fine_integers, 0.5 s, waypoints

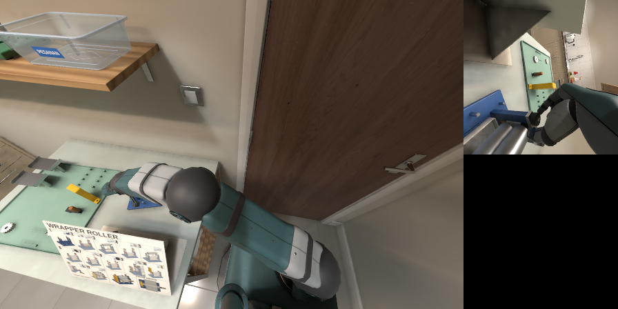R 204 726 159, 49 23 -84, -44 90 0, 18, tips 15 23 124, 15 70 125, 6 43 74. Base. Camera 12 189 803, 59 13 -80, 21 -98 0
20373,72648,15888,-5766,25104,1667,1847,1486,2340,12447,1515,7047,12547,609,4326,7408,0,0,0

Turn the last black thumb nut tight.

20367,72683,15849,-5733,25140,1650,933,1494,3045,12449,1515,6547,12547,573,4373,7410,-14,0,10
